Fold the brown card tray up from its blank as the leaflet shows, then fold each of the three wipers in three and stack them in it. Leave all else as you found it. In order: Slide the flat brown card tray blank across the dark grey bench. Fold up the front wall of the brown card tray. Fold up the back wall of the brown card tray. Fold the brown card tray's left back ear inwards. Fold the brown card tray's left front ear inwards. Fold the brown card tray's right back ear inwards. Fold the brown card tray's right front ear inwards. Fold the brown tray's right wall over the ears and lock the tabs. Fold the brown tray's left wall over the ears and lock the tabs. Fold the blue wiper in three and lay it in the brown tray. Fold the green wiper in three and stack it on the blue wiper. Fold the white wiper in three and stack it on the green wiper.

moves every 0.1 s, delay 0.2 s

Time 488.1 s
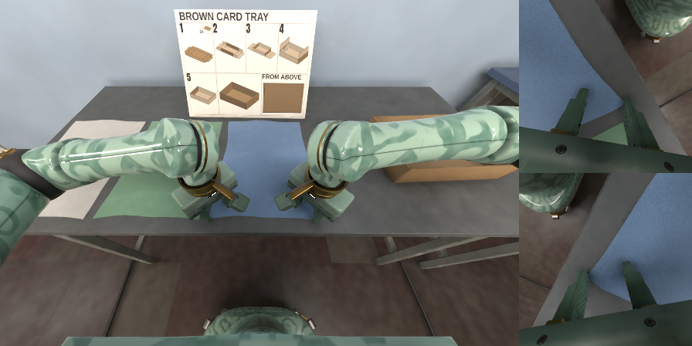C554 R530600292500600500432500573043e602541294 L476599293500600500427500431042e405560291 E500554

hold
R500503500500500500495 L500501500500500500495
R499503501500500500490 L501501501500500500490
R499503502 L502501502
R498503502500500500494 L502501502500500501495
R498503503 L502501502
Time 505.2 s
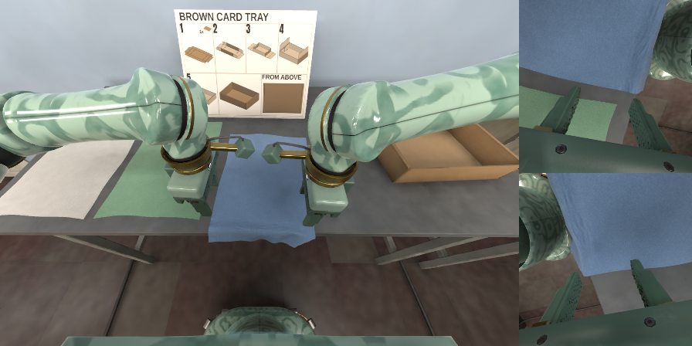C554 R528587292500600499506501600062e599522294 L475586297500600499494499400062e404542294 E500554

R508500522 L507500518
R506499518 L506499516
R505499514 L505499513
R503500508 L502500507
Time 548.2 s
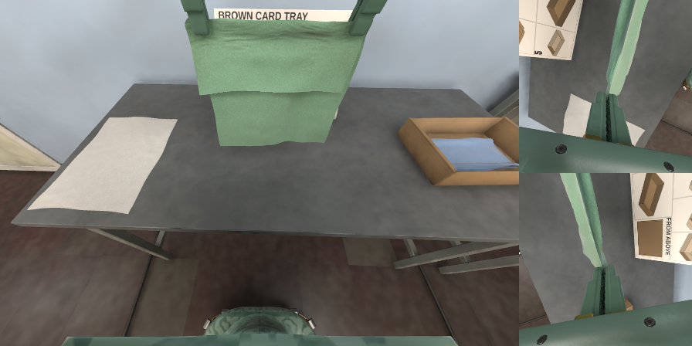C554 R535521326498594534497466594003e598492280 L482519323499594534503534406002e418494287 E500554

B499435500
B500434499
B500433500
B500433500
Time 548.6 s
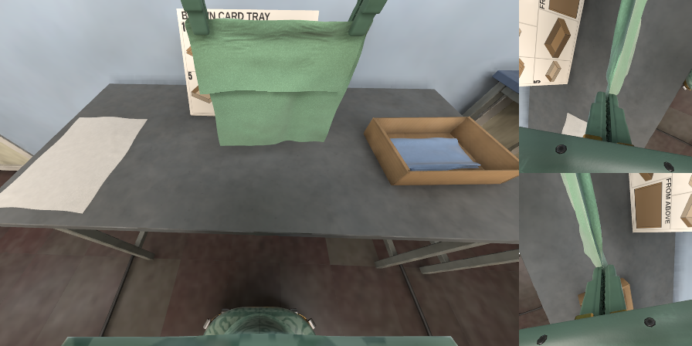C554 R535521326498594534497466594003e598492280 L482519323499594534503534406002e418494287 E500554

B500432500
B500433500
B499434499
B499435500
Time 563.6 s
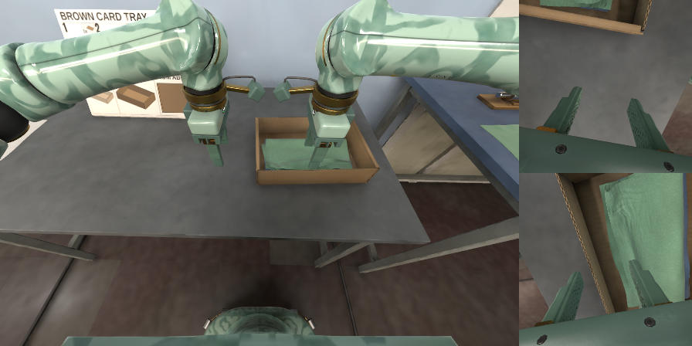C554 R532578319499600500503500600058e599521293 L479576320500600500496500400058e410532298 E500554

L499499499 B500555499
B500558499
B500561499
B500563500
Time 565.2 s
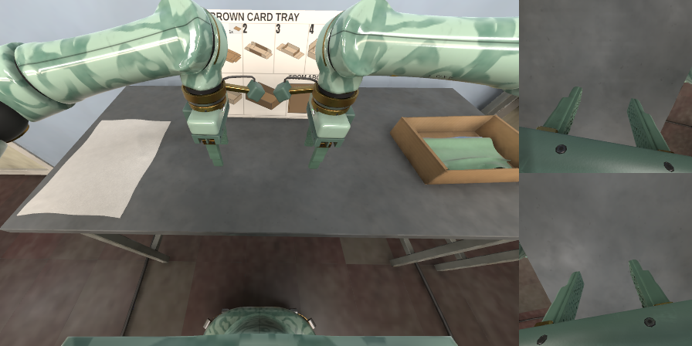C554 R532578318499600500503500600058e599521293 L479576320500600500496500400058e410532298 E500554

B500569499
B500567499
B501565499
B501563499
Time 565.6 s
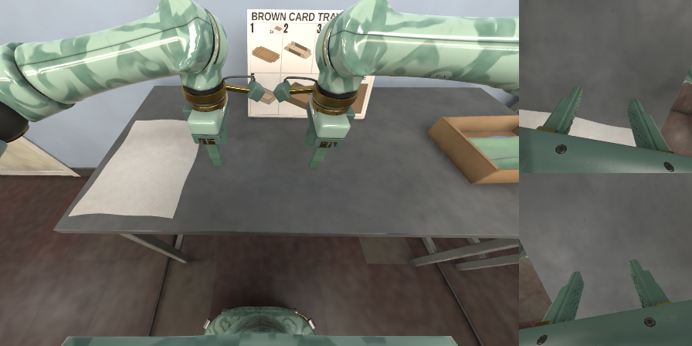C554 R532578318500600500503500600058e600521293 L479576320501600500496500400058e411532298 E500554

B500562499
B500559499
B500555499
B500551500
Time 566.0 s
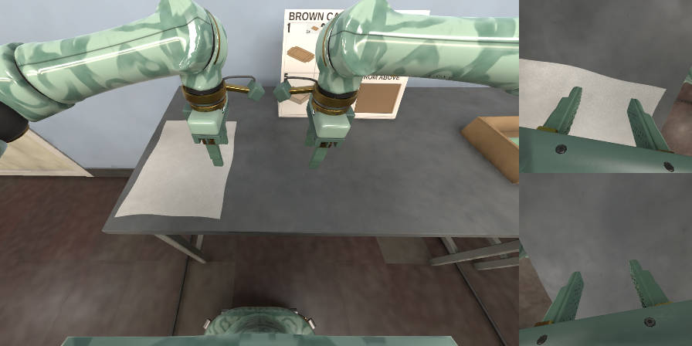C554 R532578319500600500503500600058e600521293 L479576320501600500496500400058e411532298 E500554

B500548499
B500545499
B500541500
B500536499
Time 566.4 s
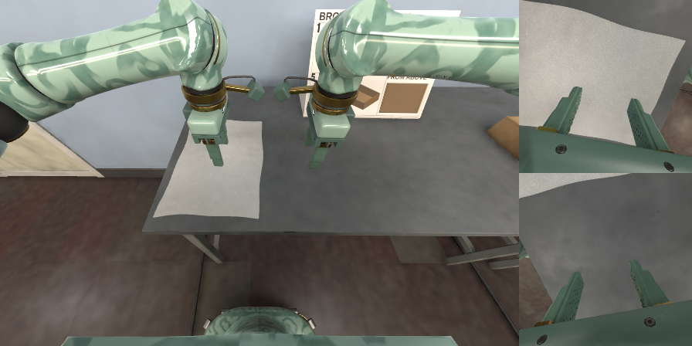C554 R532578318500600500503500600058e600521293 L479576320501600500496500400058e411532298 E500554

B500532499
B500528500
B501524500
B501519500
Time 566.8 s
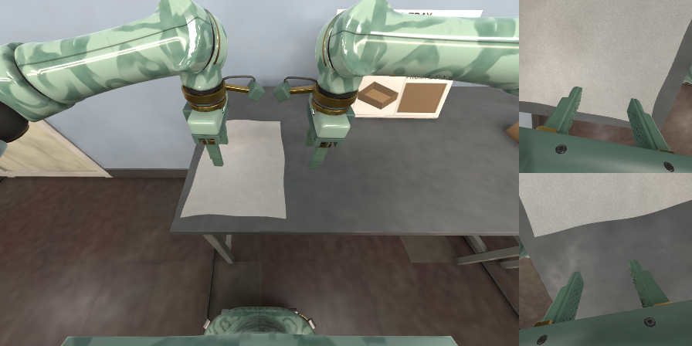C554 R532578318500600500503500600058e600521293 L479576320501600500496500400058e411532298 E500554

B500514500
B500510500
hold
hold
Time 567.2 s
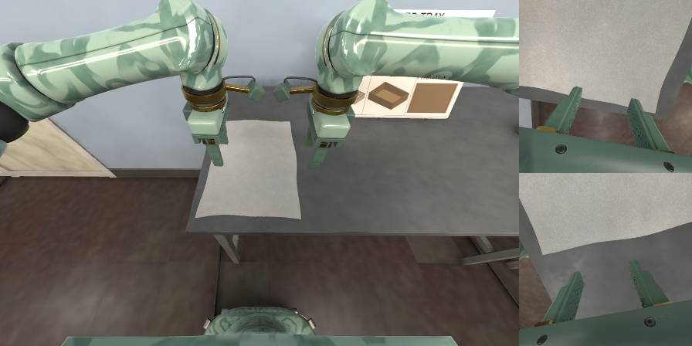C554 R532578319500600500503500600058e600521293 L479576320501600500496500400058e411532298 E500554

hold
hold
hold
hold
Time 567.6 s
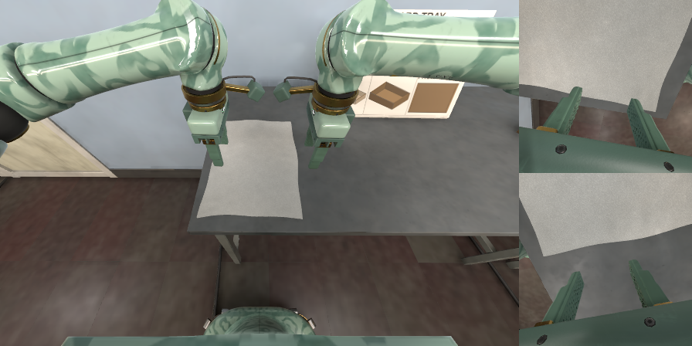C554 R532578319500600500503500600058e600521293 L479576320500600500496500400058e411532298 E500554

R500500499 L500500499
R498504499 L498504499
R495508498 L496508498
R494512498 L495512497
R493514498 L494514497
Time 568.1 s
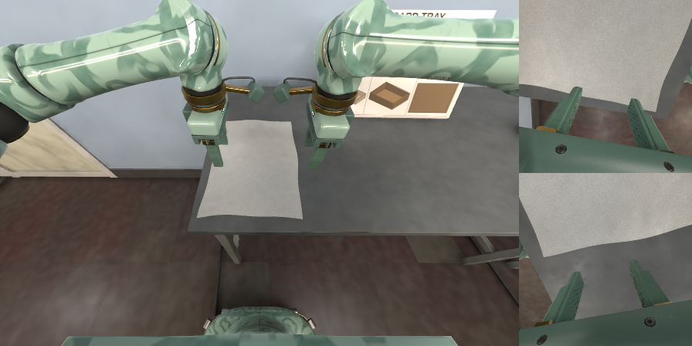C554 R531579318499600500503500600058e599522294 L478578320500600500496500400058e410534297 E500554

R493516498 L493516497500499500500
R492516498 L493517497
R491517497 L493517496
R492517497 L492517496
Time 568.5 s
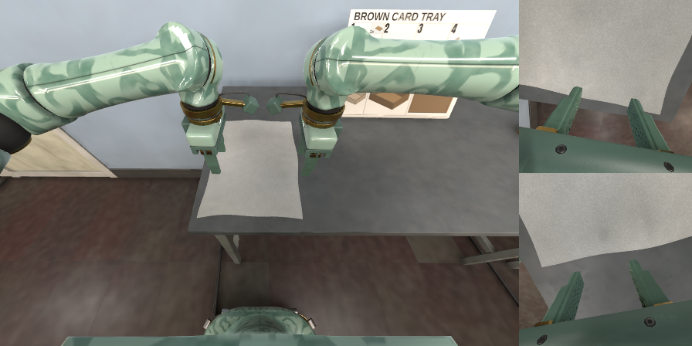C554 R528586318500600500503500600058e596527296 L475585318500600500497500400058e406539296 E500554

R493516497 L492516497
R492514498 L494515497500499500500
R494512498500499500500 L495513497
R496510498 L496510498
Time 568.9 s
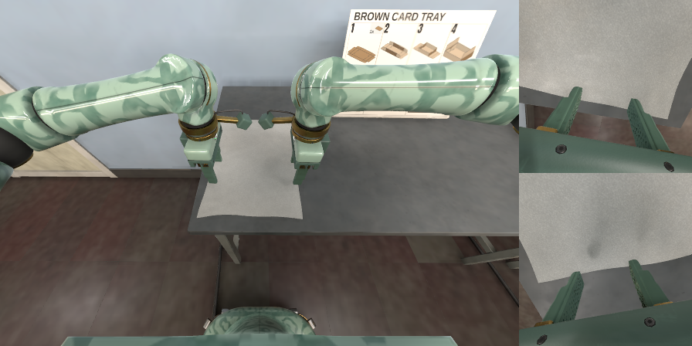C554 R525594317500600500503500600058e593531298 L472592317501600500497500400058e403544294 E500554

R497509498 L498508498
R499508499 L499507499
R500507500 L500507499
R500506500 L500507499
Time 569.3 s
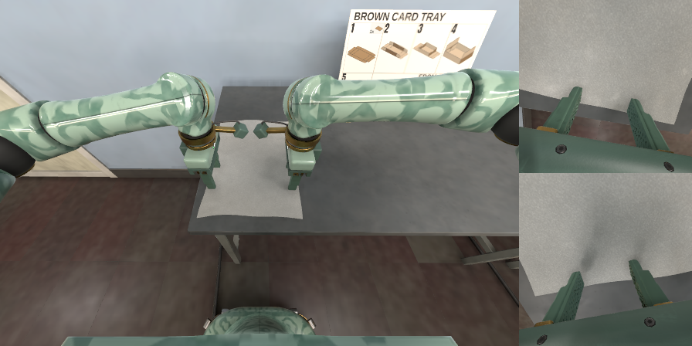C554 R523598316500600500502500600058e592534298 L471597317501600500498500400058e402547293 E500554

R500505499 L500505499
R500504499 L500504500
hold
hold
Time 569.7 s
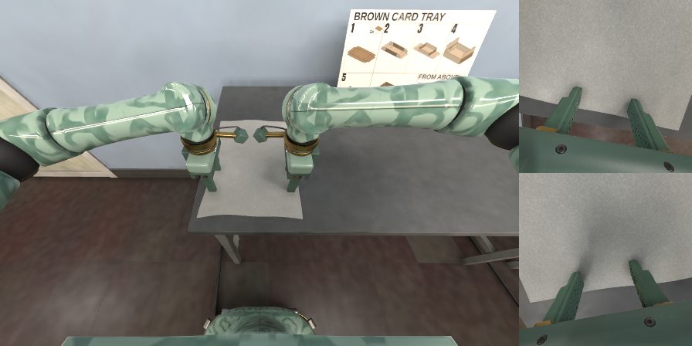C554 R523601316500600500502500600058e592535299 L471600317501600500498500400058e402549293 E500554

R500504500500500501491 L500503500500500500490
L500503500500500500490
R500504500500500500503
L500503500500500500504
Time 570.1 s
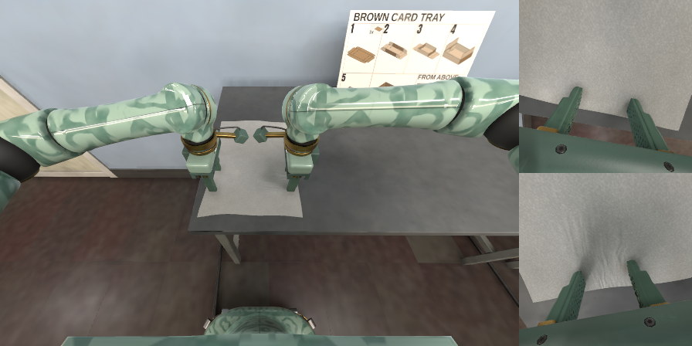C554 R523601317499600500502500600050e592536299 L471600317500600500498500400049e402549293 E500554

R501504499500500500492 L500503500500500500497
hold
R500504500500500500503
hold
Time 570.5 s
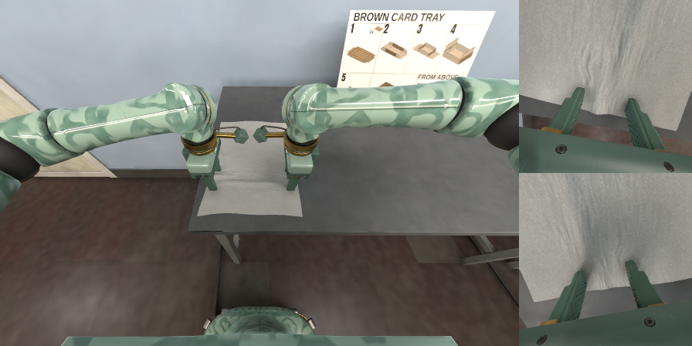C554 R523601316500600500502500600044e592536299 L471600317500600500498500400046e402549293 E500554

R501504500500500500492 L500503500500500500494
hold
hold
hold
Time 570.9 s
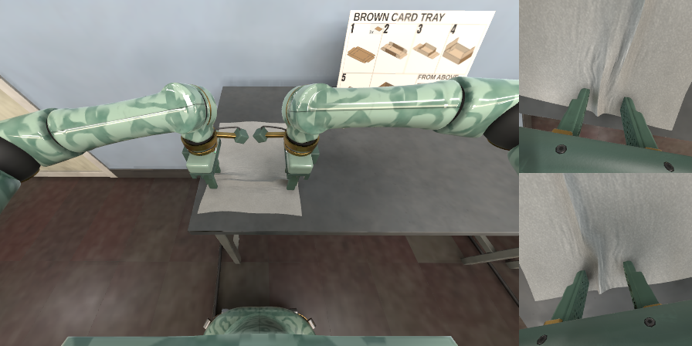C554 R523601317500600500502500600040e592535299 L471600317500600500498500400040e402549293 E500554

R500504500500500500495 L500503500500500500494
hold
hold
hold
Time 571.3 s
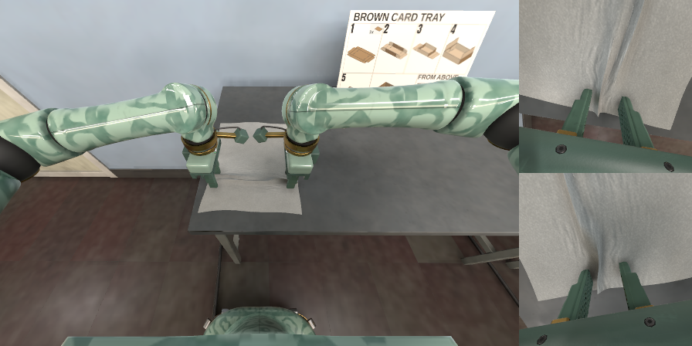C554 R523601316500600500502500600035e592535299 L471600317500600500498500400034e402549293 E500554

R501504500500500501494 L500503500500500500495
hold
hold
hold
R500504500500500500494 L500503500499500500493
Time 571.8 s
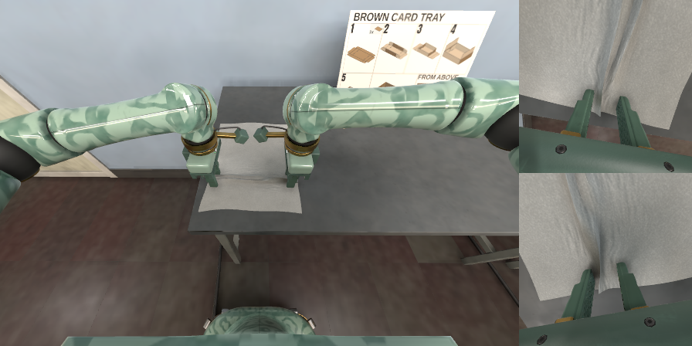C554 R523601316499600500502500600029e592536299 L471600317500600500498500400030e403549293 E500554

hold
hold
hold
R501504500500500500494 L500503500500500500496
hold
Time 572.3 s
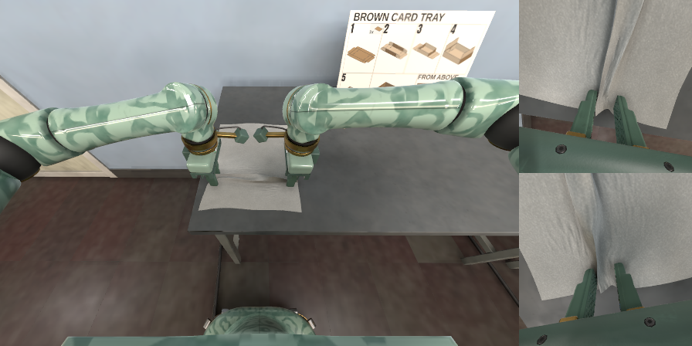C554 R523601316499600500502500600024e592536299 L471600317500600500498500400023e403549293 E500554

hold
hold
R500504500500500500495 L500503500500500500493
hold
hold
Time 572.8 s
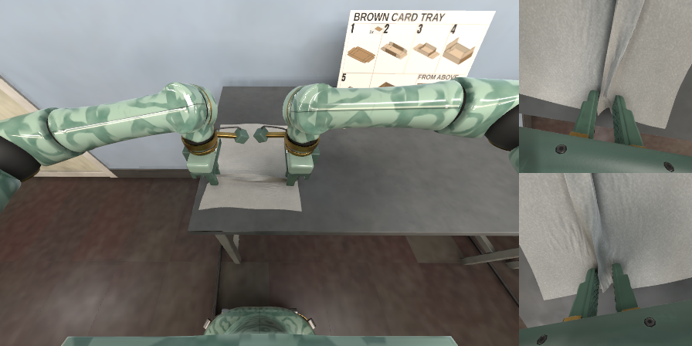C554 R523601316499600500502500600014e592536299 L471600317500600500498500400013e403549293 E500554

hold
R501504500500500500495 L499503500500500499496
hold
hold
hold
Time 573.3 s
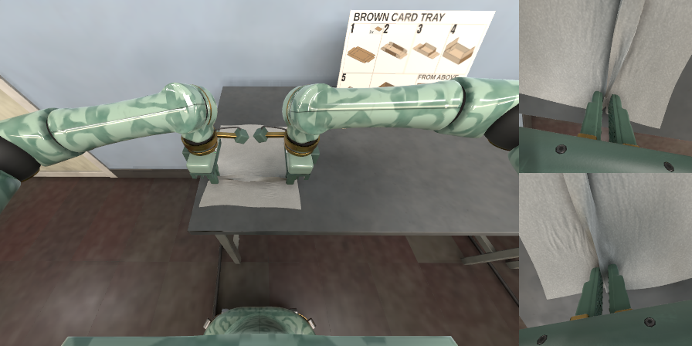C554 R523601316499600500502500600009e592536299 L471600317501600501498501400009e402549293 E500554

R501504500500500500497 L499503500499500501496
hold
L500503500500500500504
hold
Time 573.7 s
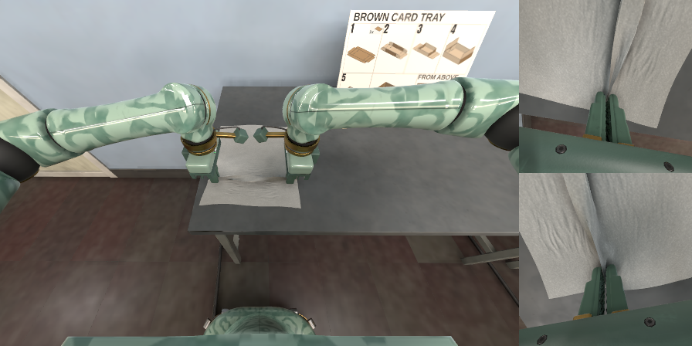C554 R523601316499600500502500600005e592536299 L471600317501600500498500400003e402549293 E500554

L499503500500500500495
R501504500500500499490
hold
hold
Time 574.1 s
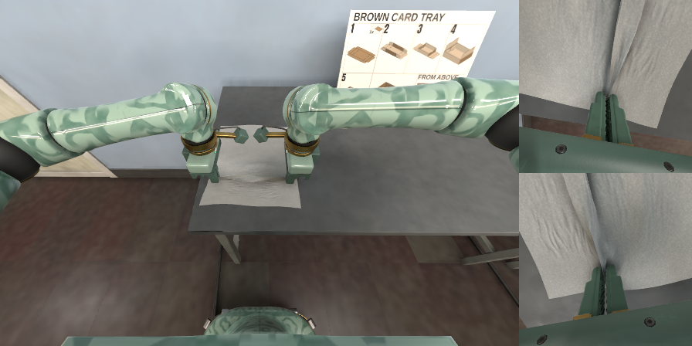C554 R523601316499600500502500600003e592536299 L471600317501600500498500400002e402549293 E500554

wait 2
R501498500 L500497501
R501492500 L500491501
R500487500 L501485501
R500483501501500500500 L501482501501500500500e502491502
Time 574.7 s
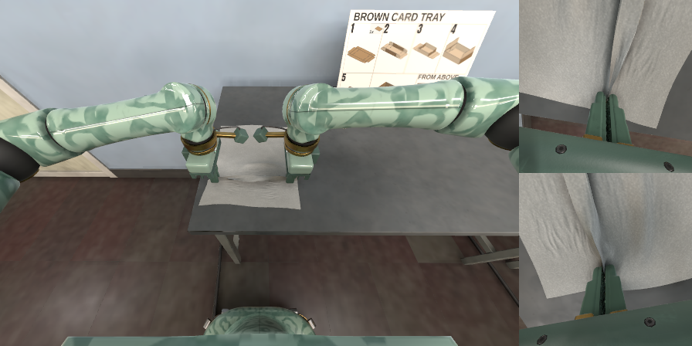C554 R523599316499600500502500600003e592534298 L471598317501600500498500400002e402547293 E500554

R500481503502500500500 L500481503502500500500e500491501
R500481504503500500500 L500481504503500500500
R500479504504500500500 L500479505504500500500
R501477505504500500500 L499478506504500500500
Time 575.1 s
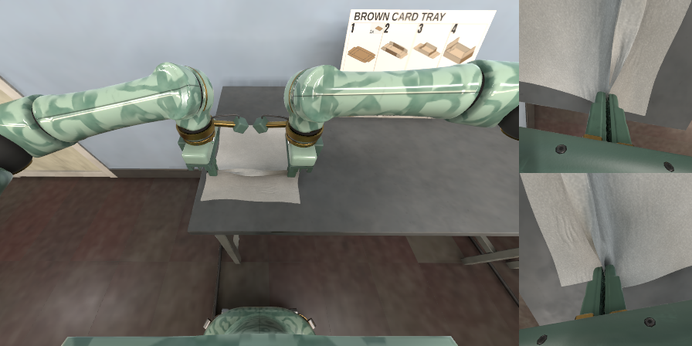C554 R523592317499600502502498600002e592529298 L471591318501600502498502400002e402543294 E500554

R500476505504501500500 L499477506504500500500
R500476506504501499500 L499476506504500501500
R501475506504500499500 L500474506504500501500
R501474506505500500500 L500473506505500500500
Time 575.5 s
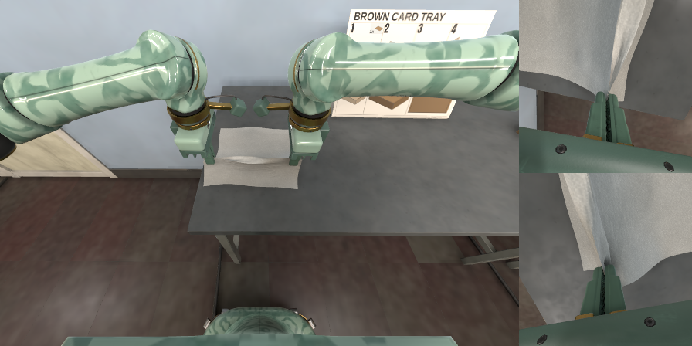C554 R523582320499600509503491600002e592522297 L471581321501600509498509400002e402535294 E500554

R501473505505500500500 L499473505505500500500
R500473505504499499500 L499473504504499500500
R500473506504499499500 L500472504503499500500
R501472506504499500500 L500471505504499500500
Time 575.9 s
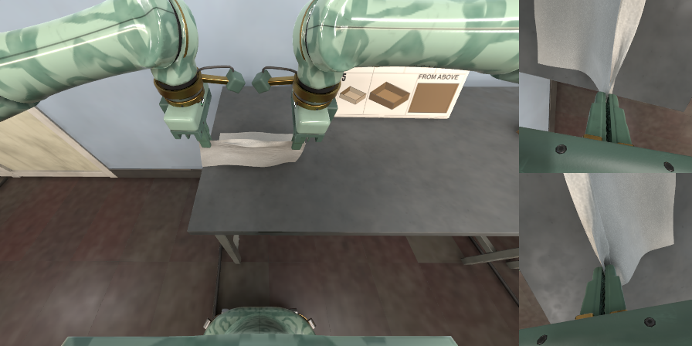C554 R523570323500599516502484599002e592515295 L471569323501599515498515401002e403527293 E500554

R501471505504499500500 L499471504504499500500e502485498
R500471505504500500500 L499472503504499500500
R500472505504500499500 L499472504504499501500
R501473505504499499500 L499472504504499501500
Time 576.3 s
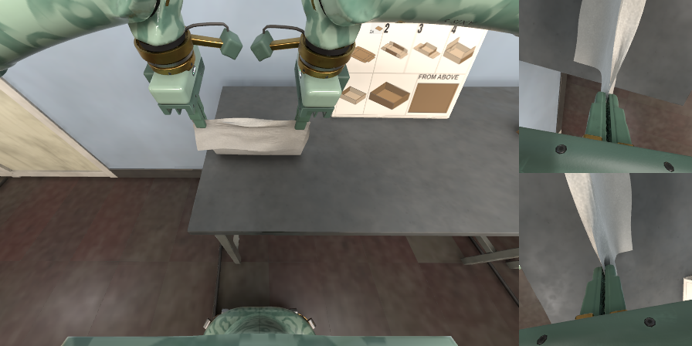C554 R523558325499598521501479598002e592508293 L471556325501598521499521402002e404520293 E500554

R501473505504499500500 L500473504504499500500
R501473504503500500500 L500473503504499500500
R501474501503499500500 L499474499
R500475498503499500500 L499475497502499500500
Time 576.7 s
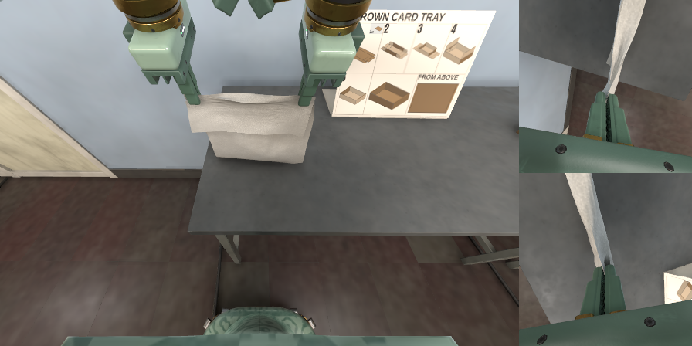C554 R523545328499596527500473596002e591502290 L471544327501596527501527404002e405512291 E500554

R501476497503500499500 L499476496503499500500
R501476497502499499500 L499477496503499501500
R500478497502499500500 L499478496502499501500
R501480498502500500500 L499479496502499500500
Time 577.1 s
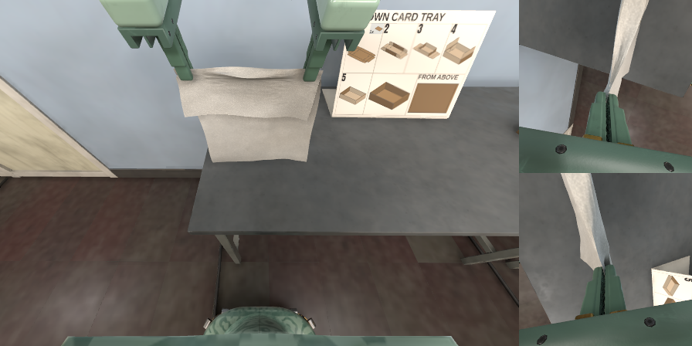C554 R523534327499595530498470595002e590496287 L471533326500595530502530405002e406504288 E500554

R501481498 L499481496
R501482498502499499500 L499483497501499500500e503491496
R501484498 L500485497502499501500e503493497
R501487498501500500500 L500487497
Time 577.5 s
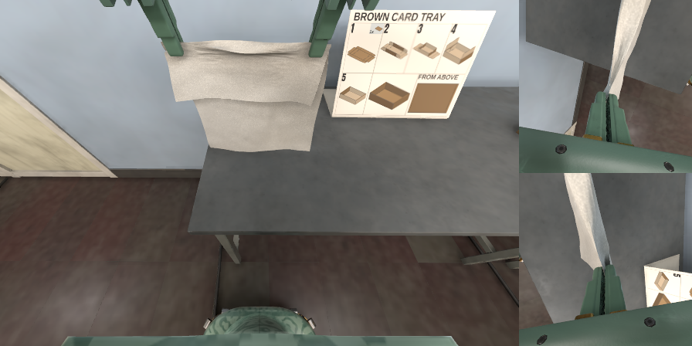C554 R523525327498595532498468595002e589492284 L471524324500595532503532405002e407499285 E500554

R501492498501500500500 L499492498
hold
L499500500
hold
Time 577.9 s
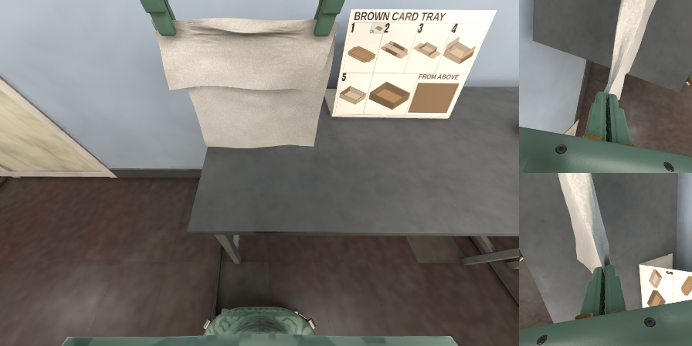C554 R523520326498594534497466594002e589490283 L471519323499594534503534406002e408496284 E500554

hold
hold
hold
hold
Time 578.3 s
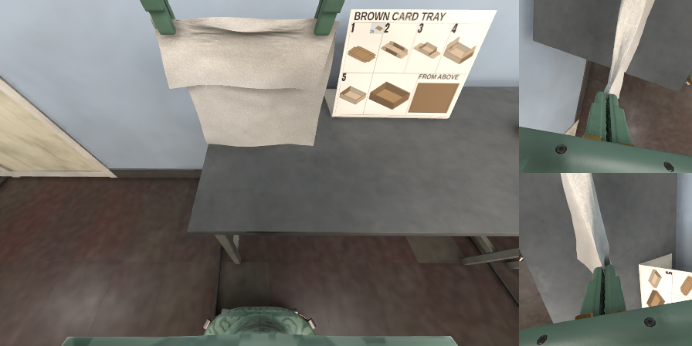C554 R523520326498594534497466594002e589490283 L471519323499594534503534406002e408496284 E500554

hold
hold
hold
hold
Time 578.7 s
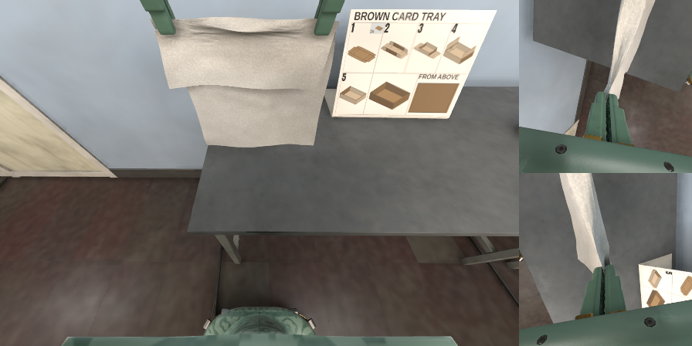C554 R523520326498594534497466594002e589490283 L471519323499594534503534406002e408496284 E500554

hold
B500499500
B500496500
B500492500
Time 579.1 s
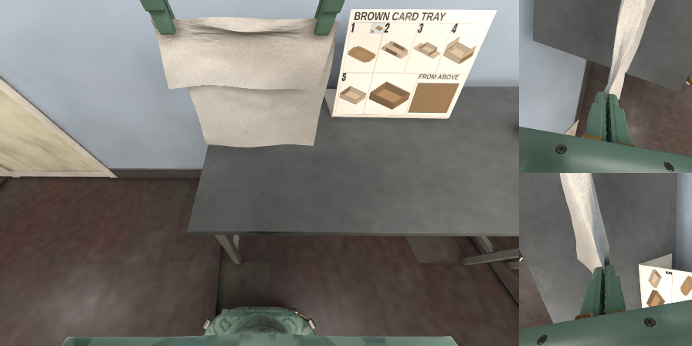C554 R523520326498594534497466594002e589490283 L471519323499594534503534406002e408496284 E500554

B500487500
B500482500
B500479500
B500475500
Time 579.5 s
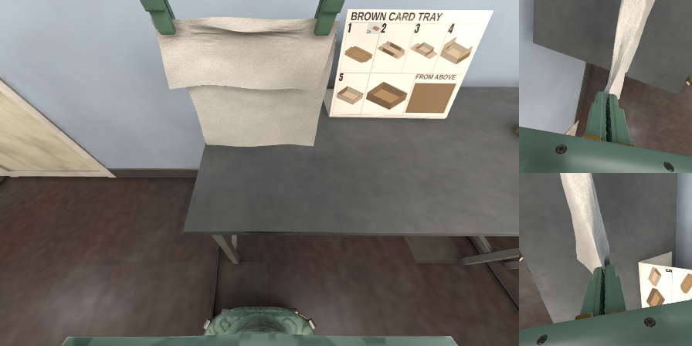C554 R523520326498594534497466594002e590490283 L471519323499594534503534406002e409496284 E500554

B500470500
B500466500
B500463500
B500459500
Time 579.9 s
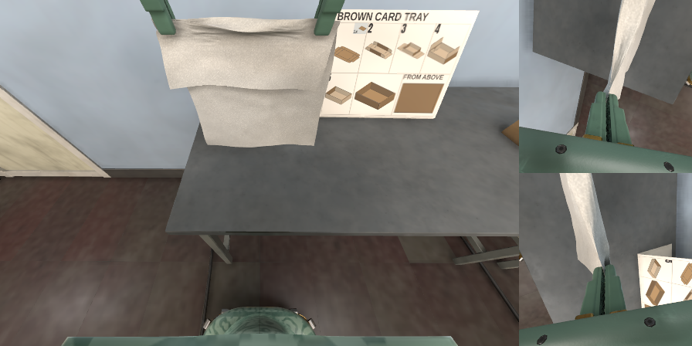C554 R523520326498594534497466594002e591490283 L471519323499594534503534406002e410496284 E500554

B500456500
B500452500
B500449499
B500447499
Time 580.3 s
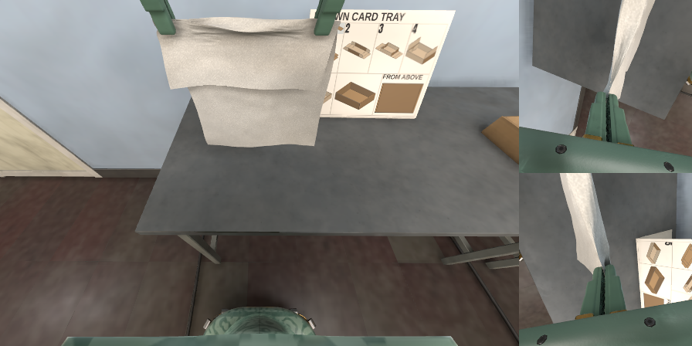C554 R523520326498594534497466594002e592490283 L471519323499594534503534406002e411496284 E500554

B500444500
B500441500
B500438500
B500437500
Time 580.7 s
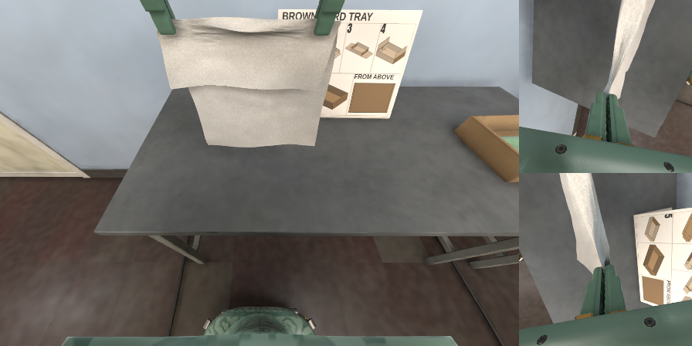C554 R523520326498594534497466594002e592490283 L471519323499594534503534406002e412496284 E500554

B500436499
B499434499
B499432500
B500430500
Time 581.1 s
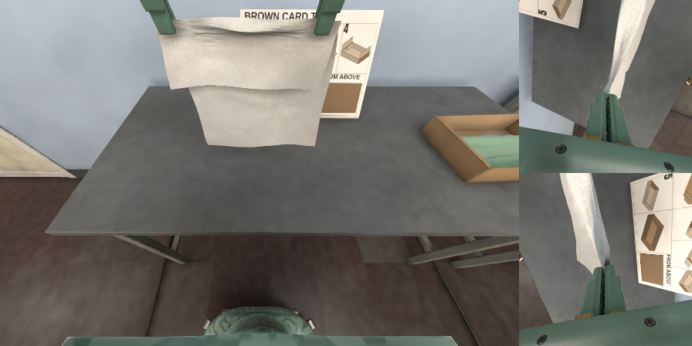C554 R523520326498594534497466594002e592490283 L471519323499594534503534406002e412496284 E500554

B500430500
B500430500
B500430499
B500430499
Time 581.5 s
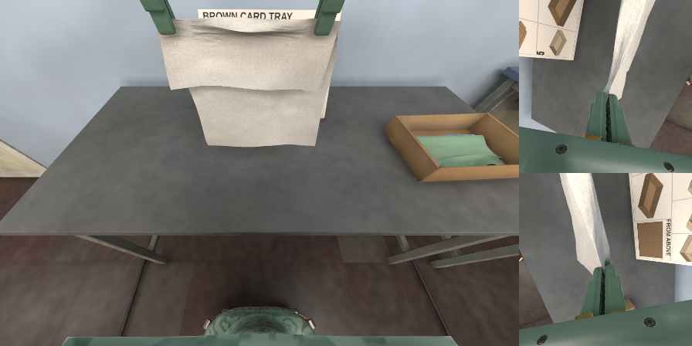C554 R523521326498594534497466594002e592490283 L471519323499594534503534406002e412496284 E500554

B500428500
B500429500
B500431500
B500432500
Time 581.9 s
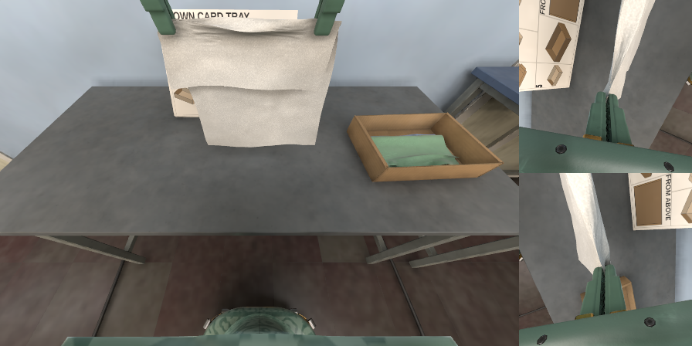C554 R523520326498594534497466594002e592490283 L471519323499594534503534406002e412496284 E500554

B500434499
B500434500
B500436500
B500439499
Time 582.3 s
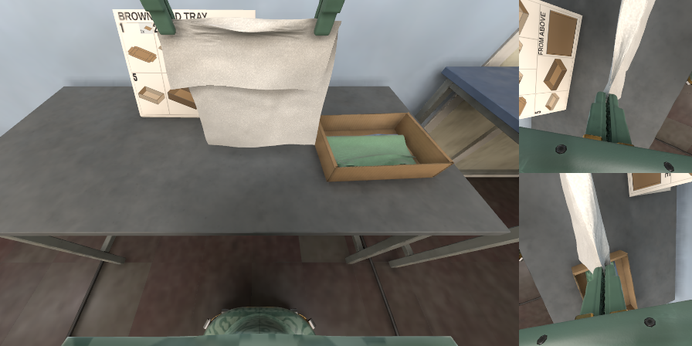C554 R523520326498594534497466594002e592490283 L471519323499594534503534406002e412496284 E500554

B500441500
B500443500
B500446500
B500449500
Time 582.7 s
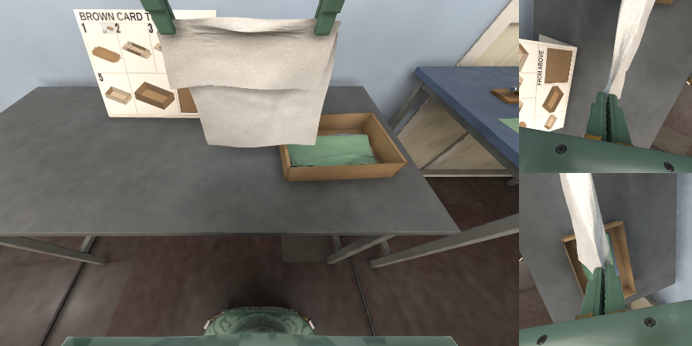C554 R523520326498594534497466594002e592490283 L471519323499594534503534406002e411496284 E500554

B500452499
B500455499
B500458500
B500462500
